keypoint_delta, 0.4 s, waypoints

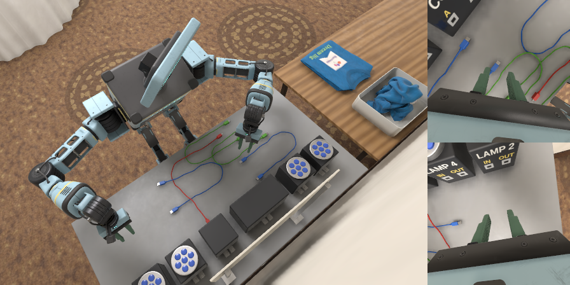R -395 1073 167, 21 94 -26, -79 1 -61, 36. L 97 1115 565, -15 94 -32, -90 0 43, 36. Base. Camera 1233, -4 88 47, 100 4 0

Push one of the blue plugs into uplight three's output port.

R500500500 L522551483486500538458499501 B500500500
